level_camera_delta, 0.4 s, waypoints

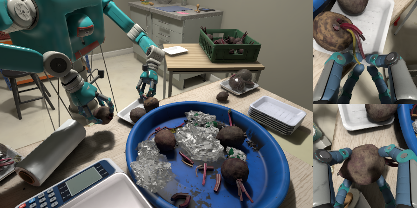R -189 402 522, 43 90 10, 3 10 -99, 57, tips 0 -35 122, 37 0 123, 0 35 122, -38 0 123. L -52 458 710, -22 67 -71, -82 -52 -24, 9, tips 0 12 120, 14 0 121, 0 -10 120, -14 0 122. Camera 1203, 0 57 82, 100 0 0

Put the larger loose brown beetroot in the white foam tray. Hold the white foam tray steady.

R519469520497468494485t500510497i483499496m502484496r519499496 L500500500500500500498t500500500i494500497m500502499r507500497
